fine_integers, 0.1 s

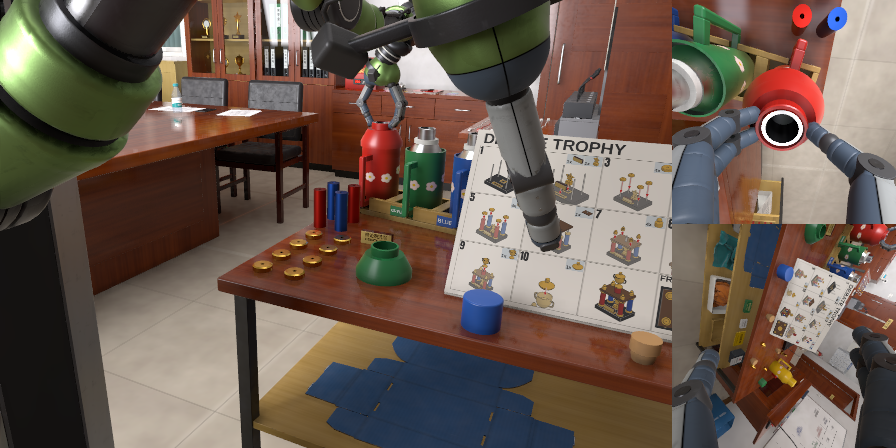R 459 -124 357, 25 76 -60, -28 65 70, 126, tips 0 -75 146, 12 74 147, -12 74 147. L 257 843 229, 3 1 -100, -96 26 -3, 43, tips 0 29 144, 12 -31 147, -12 -31 146. Base. Camera 420 -489 405, -19 93 -32, 98 21 1
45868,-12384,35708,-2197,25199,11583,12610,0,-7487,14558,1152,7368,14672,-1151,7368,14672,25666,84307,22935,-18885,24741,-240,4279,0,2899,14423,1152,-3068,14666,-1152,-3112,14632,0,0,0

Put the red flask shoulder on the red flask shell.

45867,-12373,35710,-2199,25190,11590,12610,0,-7487,14558,1152,7368,14672,-1151,7368,14672,25787,84432,22794,-13223,28235,-349,2833,0,-108,13318,1152,-373,13768,-1152,-367,13821,5,-6,0
